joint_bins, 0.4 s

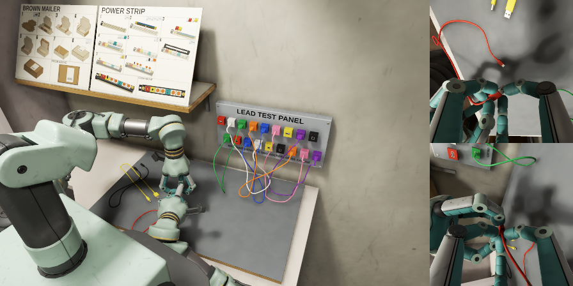R joints 35 0 -75 119 5 -93 -80, 442 184 117, 82 51 -27, -39 16 -91, 6, tips 0 -14 132, 8 9 132, -7 3 129. L joints 92 43 -94 108 -117 105 64, 459 194 110, -7 -5 -100, 85 53 -9, 14, tips 0 13 130, 14 -7 131, -15 -6 132. Torso joints 326. Base. Camera -52 -350 799, 66 50 -56, 57 -82 -6

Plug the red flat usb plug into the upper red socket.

128 128 128 128 128 128 128 30 128 127 128 131 127 129 125 131 130 128 128 128 128 128 128 128 1 128 128 128 128 128 128 128 128 128 128 128 128 128
